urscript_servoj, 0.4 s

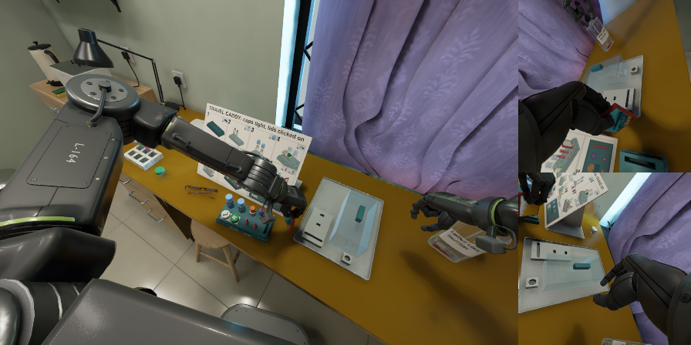R joints 113 91 -118 130 78 -51 14, 419 -301 964, 0 0 -100, 88 48 0, 9, tips 12 24 104, 13 54 105, 6 37 63, -8 33 55, -18 33 50. L joints 101 31 -121 123 56 -34 45, 403 -5 891, 0 1 -100, -42 91 1, 2, tips 13 -30 104, 20 -45 105, 5 -46 105, -8 -35 47, -18 -35 43. Torso joints 703. Base. Head 14 49. Camera 129 19 1371, 64 16 -75, 25 -97 0
servoj([1.9802, 1.5930, -2.0537, 2.2687, 1.3697, -0.8859, 0.2357]) # right
rq_move(227) # right
set_thumb([0.012, 0.024, 0.104]) # right
set_index([0.013, 0.054, 0.105]) # right
set_middle([0.006, 0.037, 0.063]) # right
set_ring([-0.008, 0.033, 0.055]) # right
set_little([-0.018, 0.033, 0.050]) # right
servoj([1.7569, 0.5417, -2.1050, 2.1394, 0.9768, -0.5894, 0.7777]) # left
rq_move(248) # left
set_thumb([0.013, -0.030, 0.104]) # left
set_index([0.020, -0.045, 0.105]) # left
set_middle([0.005, -0.046, 0.105]) # left
set_ring([-0.008, -0.035, 0.047]) # left
set_little([-0.018, -0.035, 0.043]) # left
set_torso([0.703])
set_base([0.000, 0.000, 0.0000])
set_head([0.2509, 0.8489])

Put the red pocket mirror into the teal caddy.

servoj([1.9847, 1.5914, -2.0489, 2.2700, 1.3742, -0.8938, 0.2374]) # right
rq_move(226) # right
set_thumb([0.013, 0.024, 0.105]) # right
set_index([0.012, 0.054, 0.105]) # right
set_middle([0.006, 0.037, 0.062]) # right
set_little([-0.018, 0.033, 0.049]) # right
servoj([1.8405, 0.6960, -2.1409, 2.0513, 1.9209, -0.5327, -0.5386]) # left
rq_move(255) # left
set_thumb([0.015, -0.044, 0.098]) # left
set_index([0.019, -0.039, 0.102]) # left
set_middle([0.005, -0.038, 0.102]) # left
set_ring([-0.009, -0.036, 0.046]) # left
set_little([-0.018, -0.036, 0.043]) # left
set_torso([0.701])
set_base([0.000, 0.000, 0.0006])
set_head([0.2483, 0.8484])
